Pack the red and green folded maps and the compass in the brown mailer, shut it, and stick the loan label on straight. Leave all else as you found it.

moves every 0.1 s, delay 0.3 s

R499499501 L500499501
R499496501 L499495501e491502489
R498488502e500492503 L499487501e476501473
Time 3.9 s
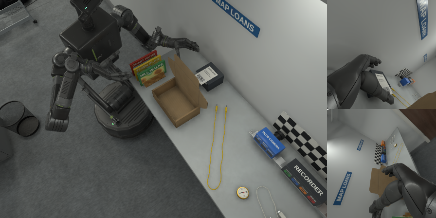C561 R428707421589497546544530416096t515488623i521606624m504606625r487607622l472604602e339751374 L503757474543509410410510458096t515512623i521394624m504394625r487393622l472396602e437815553

R497479503499500499500e499485505 L498478501499500499500e466493462
R497473503e498479506 L498473502e467485460
R499472502e498478506 L499472502e472480462
R500475500e497480506 L500476501e477477470
R501478500e496481506 L501479500e479476476
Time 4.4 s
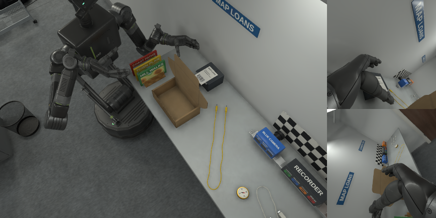C561 R428699422589496546545529416096t515488623i521606624m504606625r487607622l472604602e338745375 L503749474543508410410511458096t515512623i521394624m504394625r487393622l472396602e426812539

R501480500e496482506 L501481500e479475478
R502484500e495485506 L501484500e477475479
R502491499501500501500e494490506 L500491500501500501500e475478481
L500497500e482487485
Le492496492
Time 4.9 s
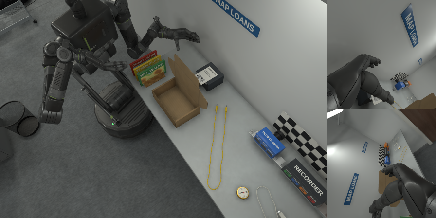C561 R428688422589497546545529416096t515488623i521606624m504606625r487607622l472604602e336735378 L503738474543508410410511458096t515512623i521394624m504394625r487393622l472396602e415800526

hold
R501498501 L501498501
hold
hold
Le504502506
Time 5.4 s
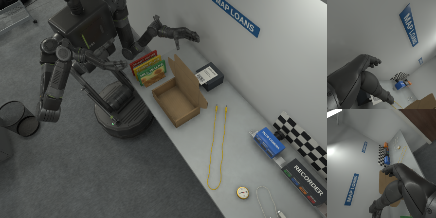C561 R428688421589497546544531416096t515488623i521606624m504606625r487607622l472604602e335734379 L503737474543509410410511458096t515512623i521394624m504394625r487393622l472396602e411796522

Le507503511
hold
hold
hold
hold
B500498502
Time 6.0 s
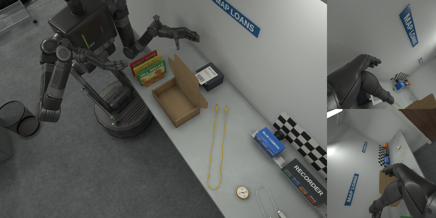C561 R428688421589497546544531416096t515488623i521606624m504606625r487607622l472604602e335734379 L503737474543509410410511458096t515512623i521394624m504394625r487393622l472396602e413797524

B500494506
B501488511
B501483515
B501478520
B502473525
B502468530
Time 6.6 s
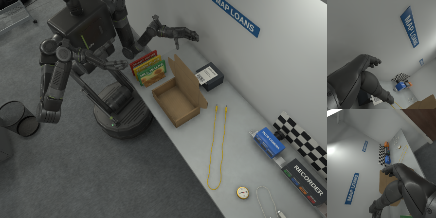C561 R428688420587497548547531417096t515488623i521606624m504606625r487607622l472604602e336734375 L502737475545509411411510456096t515512623i521394624m504394625r487393622l472396602e409797522

B503464534
B503459538
B504456541
B504452545
B505448549
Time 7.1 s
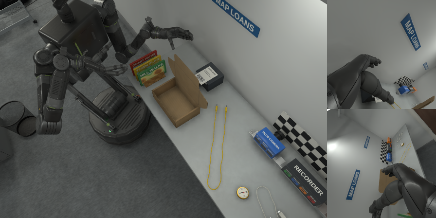C561 R427688414581497558556531423096t515488623i521606624m504606625r487607622l472604602e341734358 L494737477555509417417511446096t515512623i521394624m504394625r487393622l472396602e397797513

B505444552
B505442554
B506439556
B506437559
B506436561
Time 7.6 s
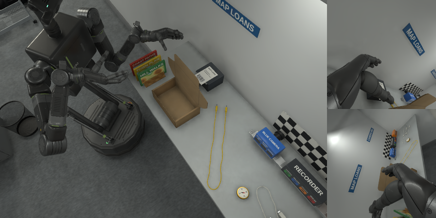C561 R428688403569497572570531435096t515488623i521606624m504606625r487607622l472604602e354734333 L481737477570509429428511431096t515512623i521394624m504394625r487393622l472396602e379797495

B506435562
B507432563
B507431564
B507432564
B507433563
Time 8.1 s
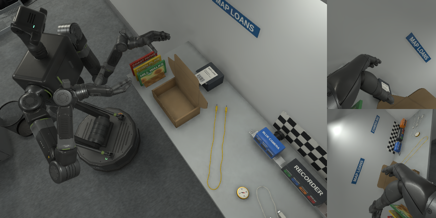C561 R431687391550497586583530453096t515488623i521606624m504606625r487607622l472604602e375734305 L465737476584509447446511416096t515512623i521394624m504394625r487393622l472396602e362797469

B507433563
B507433563
B507435561
B506437559
B506439557
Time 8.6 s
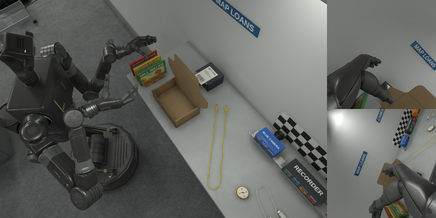C561 R437688379528497596592531474096t515488623i521606624m504606625r487607622l472604602e404734283 L450737469595509469468511406096t515512623i521394624m504394625r487393622l472396602e352797439

B505442554
B505444552
B505447550
R500499501 B504451546
B504455542
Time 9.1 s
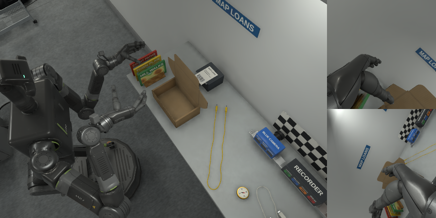C561 R445688370507497600595531494096t515488623i521606624m504606625r487607622l472604602e433734269 L439737461599509490489511401096t515512623i521394624m504394625r487393622l472396602e349797410

B503458539
B503462535
B502467531
B502472526
B501477522
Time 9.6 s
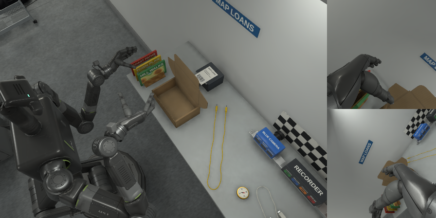C561 R452688364491497600595531509096t515488623i521606624m504606625r487607622l472604602e456734263 L432737454599509505504511401096t515512623i521394624m504394625r487393622l472396602e351797389

B501482517
B501487512
B501492507
hold
hold
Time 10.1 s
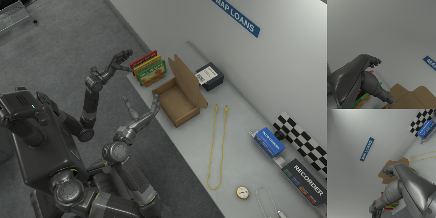C561 R456688362484497599594531516096t515488623i521606624m504606625r487607622l472604602e467734261 L429737450599509513512511401096t515512623i521394624m504394625r487393622l472396602e353797380

hold
hold
hold
hold
Ri499500500m500491500r500498500
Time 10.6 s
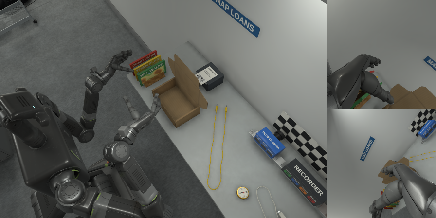C561 R456688362483497599594531517096t515488623i521606624m504606625r487607622l472604602e468734261 L428737450599509513512511401096t515512623i521394624m504394625r487393622l472396602e353797379

Ri497500500m500470494r500475500l501490505
Ri495500500m501447474r501445484l504460505
Ri495500500m502449453r502440459l507438484
Rm502469457r502461446l506448457
Rr502487461l503475456
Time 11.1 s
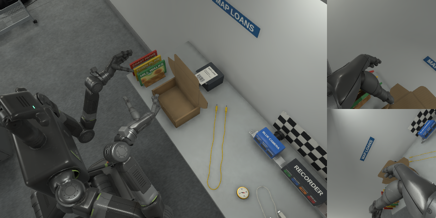C561 R456688362483497599594531517087t515488623i518605624m504574618r488579621l473590608e468734261 L428737450599509513512511401096t515512623i521394624m504394625r487393622l472396602e353797379

R499499501m501499492l500497472
Rr500500496l500500493
Rm500500499l501500498
Rr500500499l501500498
R498499501501499502500l501500498
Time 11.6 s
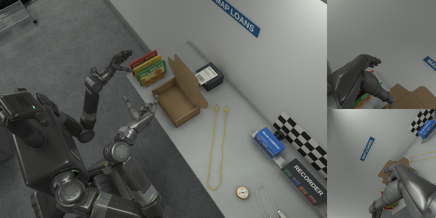C561 R456688362483497599594531517072t515488623i515605624m507544575r490540567l479538562e468734261 L428737450599509513512511401096t515512623i521394624m504394625r487393622l472396602e353797379

R497500503502497505500
R496501505503495509500l500500499e499502498
R495501506504493513500e498502497
R494500506506491518500e498504496
R493498507507489522500e498506497
R493496506509488526500e497507497
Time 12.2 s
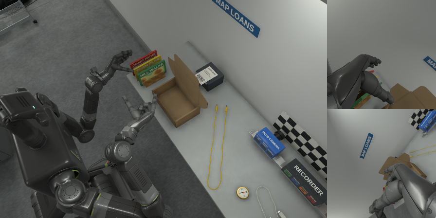C561 R454688364478491597588541524072t515488623i515605624m506544574r490540566l479539560e467735261 L428737450599509513512511401096t515512623i521394624m504394625r487393622l472396602e353797379

R494493505511487531500e496508496 L499499501
R496490503512486536500e496509495
R499485501513485540500e496509495
R504481498515485545500e495510495
R512478494517486548500e494511494
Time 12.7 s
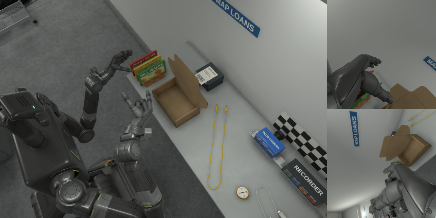C561 R451684366469462587550572549072t515488623i515605624m506544574r490540566l479539560e466739259 L428737450599509513512511401096t515512623i521394624m504394625r487393622l472396602e353797379

R522475490518486552500e494512494
R532474485520485556500e494512494
R544475481522486559500e493512493
R556480477523487561500e493512493
R566488472524488562500e492512494
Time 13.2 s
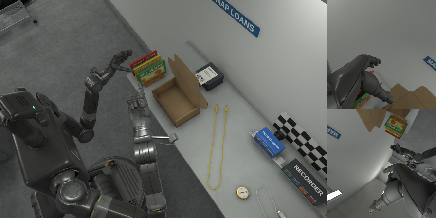C561 R461671361503425566467561572072t515488623i515605624m506544574r490540566l479539560e463744256 L428737450599509513512511401096t515512623i521394624m504394625r487393622l472396602e353797379

R575498468526489563500e492513494
R581510464529491563500
R584524461531493563500
R583538460531495561500e491510492
R579551458532498560500
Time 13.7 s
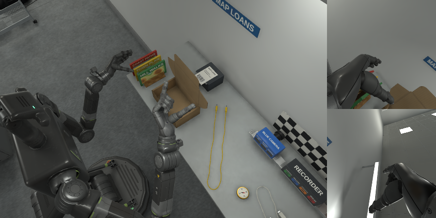C561 R500669346573448545433463565072t515488623i515605624m506544574r490540566l479539560e460750252 L428737450599509513512511401096t515512623i521394624m504394625r487393622l472396602e353797379

R573563457533501559500
R563570456532504555500
R551575456531507552500e492506491
R539576456529509549500e493503490
R528574458527511545500e493502491
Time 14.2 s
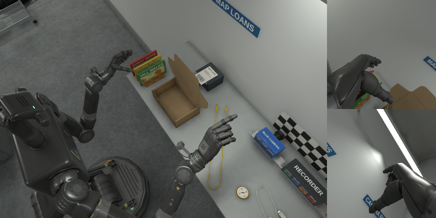C561 R542700325590521539514403521072t515488623i515605624m506544574r490540566l479539560e455754248 L428737450599509513512511401096t515512623i521394624m504394625r487393622l472396602e353797379

R518570460524513541500e494501491
R509564463521514537500e495499491
R502558466518513534500e495499492
R497549470516512530500e496498493
R494541475513511525500e497498494
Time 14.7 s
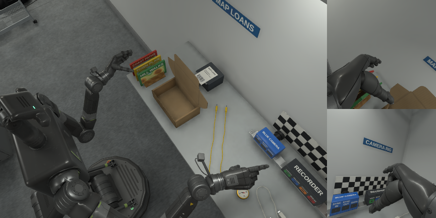C561 R556740304561565545579445473072t515488623i515605624m506544574r490540566l479539560e452756243 L428737450599509513512511401096t515512623i521394624m504394625r487393622l472396602e353797379

R492533480511510521500e497498494
R492525484508508517500e498497495
R493518488506506513500e499498497
R495511493504504508500e499499498
R496505497502502505500
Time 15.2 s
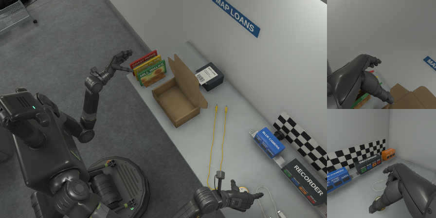C561 R553761291538577552586491450072t515488623i515605624m506544574r490540566l479539560e450755239 L428737450599509513512511401096t515512623i521394624m504394625r487393622l472396602e353797379

R498501500500501502500
hold
hold
hold
hold
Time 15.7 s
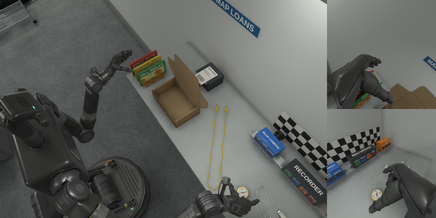C561 R551765289534578553584500446072t515488623i515605624m506544574r490540566l479539560e450754239 L428737450599509513512511401096t515512623i521394624m504394625r487393622l472396602e353797379

hold
R498497501
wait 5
R501502502t500502501i500498501 L500502504499499502500t500498501i500502501m500502500r500502500l500501501e502499504
R502506503i500495502 L501504508498497505500t500494502i500503501r500506500l500504502e504499509
R503509503t500505501 L501505510497496506500t500479504i500510503m500506501r500505500e504498512
R503509502t500508502i500488503m500500499r500500499 L501506510497496506500t500498501i500503501m500504500r500503500l500502501e504498512
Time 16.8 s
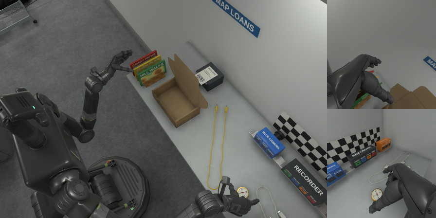C561 R551765289534578553584500446072t515488623i515605624m506544574r490540566l479539560e450754239 L428737450599509513513510401096t515512623i521394624m504394625r487393622l472396602e353797380

R502509502t500504501i500498500m499500500r500501500 L501506509497497506500t500499499i500504500m500505500r500503500e504498512
R502509503t500505502i500497501m500500499 L501505509497497506500i500499499m500504499r500505500l500502501e504498513
R502508503t500519503i500484502m500500498r500500498l500501498 L501505509497496506500t500501499m500504500r500505500l500504502e503497514
R502508503t500501499i500498499m501500500r500500501l500501500 L502505510497496506500t500497499i500500498m500505500r500505500l500505502e503497514
R503509502i500502498m500500501r500500501 L502506510497496506500t500496500i500501499m500501500r500502500l500503501e503497514
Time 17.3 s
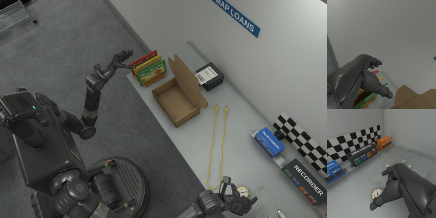C561 R553770290534578553584500446060t515495625i515596626m506544574r490540566l479539560e450756241 L429741454596520519518507402086t515503625i521403627m504400625r488400622l472399604e355796386

R503509502t500494497i500508497l500500501 L501505509497497506500t500485501i500501500m500504500r500501500l500501501e503497514
R503508502t500500499i500499499 L501505509497497506500t500498500i500497499m500502500r500502500l500504502e503497515
R502507503t500504500i500496500 L501505510497497506500t500496500i500503499m500505500r500505500l501507503e503497515
Rt500507501i500493501r500500499 L501505510498496505500t500500499i500507499m500505500r500505500e503496515
R499501501t501520500i501481500m500500497r500500497l501500498 L501506509498496506500t500497500i500510500m500505500r500505500e503496515
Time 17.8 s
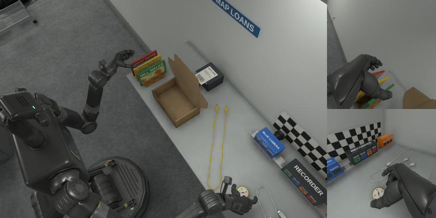C561 R555775291534578553584500446055t515499624i515594625m506544574r490541566l478539560e450758243 L430744459592532523524503403075t515495625i521404627m504406625r488405622l472404606e356794394

Rt500502500i500498500m501500500r500499500l501500500 L501505509497496506500t500496500i500504500m500505500r500505500l500503500e503495515
Ri500505499m500500501r500500501 L501505510497497506500t500496500i500504500m500505500r500505500l500504500e503494515
L502505510497497506500t500496500i500503500m500505500r500505500l500504500e503494515
L502506509497496506500t500496500i500503500m500505500r500505500l500505500e503494515
L501505509497496505500t500496500i500504500m500505500r500505500e503493515
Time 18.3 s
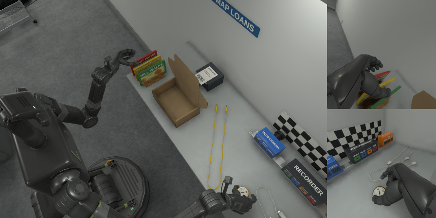C561 R555777292534578553584500446037t516511625i515582626m507544573r490540565l479539559e450759244 L431748464586542528530501405064t515492625i521413626m504413625r488413621l473413609e357791402

L501505509497497506500t500496500i500504500m500505500r500505500l500504500e502493515
L501505510497497506500t500496500i500504500m500505500r500505500l499503500e503492515
L501505510497496506500t500496500i500504500m500505500r500505500l499504500e503492515
L501506510497496506500t500496500i500505500m500505500r500505500l500504500e503492514
L502505509498497506500t500496500i500505500m500505500r500505500l500505500e503492514
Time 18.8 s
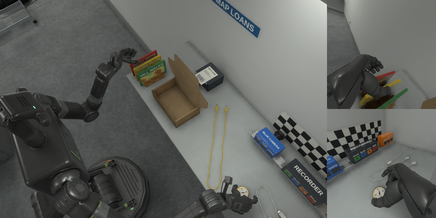C561 R555777292534578553584500446047t515504625i515590625m506544574r490540566l479539560e450759244 L432752469580552530535499406052t515486624i521418626m504421625r488420622l473419609e358788409

R499498500 L502505509498497506500t500496500i500506500m500505500r500505500l500504500e505493511
L501505510497496505500t500496500i500506500m500505500r500505500l500505500
L501505510497496505500t500496500i500506500m500504500r500504500l500504500
L501505510497497506500t500495500i500506500m500505500r500505500l500505500
L501505509497497506500t500495500i500506500m500504500l500504500
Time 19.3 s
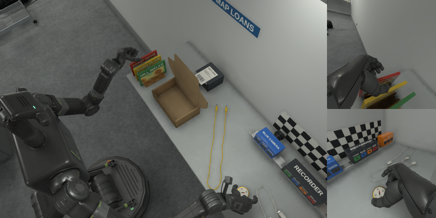C561 R555777292534578553584500446047t515504625i515590625m506544574r490540566l479539560e450759244 L433755474572562532542499409038t515481625i521426626m504428625r488428622l472426609e360784415

L501505509497497505500t500495500
L500503506498498503500t500495499i500504499
Lt501486497i500508498m500504499
Lt500498500i501500500m500501500
Li500498501
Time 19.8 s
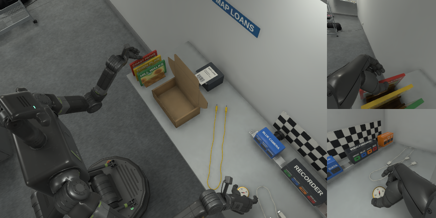C561 R556777292534578553584500446047t515504625i515590625m506544574r490540566l479539560e450759244 L434759479564570532547498412024t515474625i521434626m504434625r488434622l472432609e364781418

Li500496501
L499500500m500499500
hold
L498499500
hold
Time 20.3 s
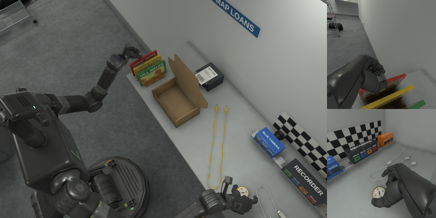C561 R555777292534578553584500446047t515504625i515590625m506544574r490540566l479539560e450759244 L434759479563570532547498412020t515471624i521435626m504435625r488434621l472432609e364781418

hold
hold
R498511502 L500509500r500501500l500501500
R498523503i500499501 L501519500
R498527503 L502522501
R499522503t500502500i500496500 L502518502501500500500t500497500i500503500m500502500r500502500l500503500
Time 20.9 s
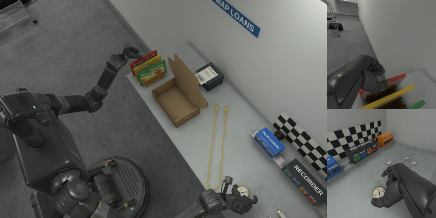C561 R555779292534578553584500446047t515504625i515590625m506544574r490540566l479539560e450760244 L434760479563570532547498412021t515471624i521435626m504435625r488434621l472432609e364781417

R499519503t500504500 L502516502t500495500i500506500m500505500r500505500l500505500
R500516502 L502515501l500505500e494503498
R500510501t500504500i500495500 L501509501t500495500i500506500m500505500r500505500l500506500
Rt500503500i500495500 L499503501t500496500i500506500m500505500r500505500l500506500
Rt500503500i500495500 Lt499498500i500506500m500505500r500505500l500506500
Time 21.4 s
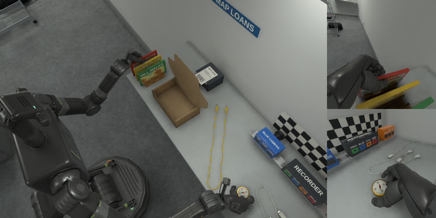C561 R555791293534578553584500446042t515507625i515586625m506544574r490540566l479539560e448764246 L436770479563570533547499412013t515467624i521440626m504439625r488439622l472437609e360785414

Rt500503500i500495500 Lt499501500i500501499m500505500r500505500l500506500
Rt500503500i500495500 Lt500493498i500505498m500501499r500507500l500505500
Rt500503500i500495500 Lt501480493i499510496m500503498
Rt500504500i500495500 Lt503469487i499515494m500505497r500504498
R498491501 L499491500t503467485i499517493m500506497r501506497
